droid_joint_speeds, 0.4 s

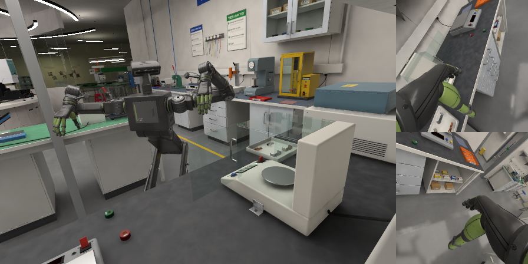R joints 98 78 -66 126 -97 90 -133, 396 -310 1012, 0 0 -100, 100 0 0, 96, tips 15 -12 123, 21 106 124, 4 106 125, -13 107 122, -28 104 102. L joints 67 106 -24 121 105 -89 24, 301 411 1075, 0 0 -100, -100 0 0, 96, tips 15 12 123, 21 -106 124, 4 -106 125, -13 -107 122, -28 -104 102. Torso joints 301. Camera 1293 571 1292, -93 -18 -32, -17 98 -8

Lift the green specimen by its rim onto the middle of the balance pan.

[-0.10, -0.01, 0.11, 0.00, -0.01, 0.03, -0.01, 0.00, 0.000, 0.000, 0.000, 0.000, 0.000, 0.000, 0.000, 0.000, 0.000, 0.000, 0.000, 0.000, 0.000, 0.000, 0.000, 0.05, -0.05, 0.00, -0.01, -0.02, -0.06, 0.02, 0.00, 0.000, 0.000, 0.000, 0.000, 0.000, 0.000, 0.000, 0.000, 0.000, 0.000, 0.000, 0.000, 0.000, 0.000, 0.000, -0.078]
